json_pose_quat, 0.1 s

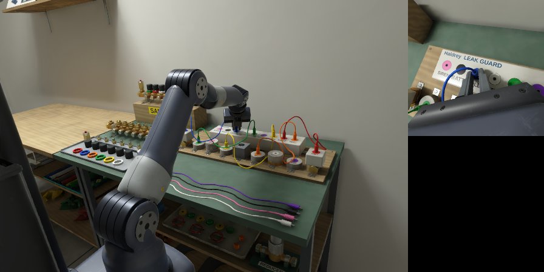R 778 84 944, 52 31 -79, 50 -87 0, 15. Base. Camera -235 -432 1362, 77 53 -37, 54 -84 -8
{"arm": {"position": [0.778, 0.084, 0.944], "rotation": [0.085, -0.915, -0.244, -0.309], "gripper": 0.015}, "base": [0.000, 0.000, 0.000]}

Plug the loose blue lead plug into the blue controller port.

{"arm": {"position": [0.778, 0.084, 0.945], "rotation": [0.085, -0.916, -0.244, -0.309], "gripper": 0.024}}
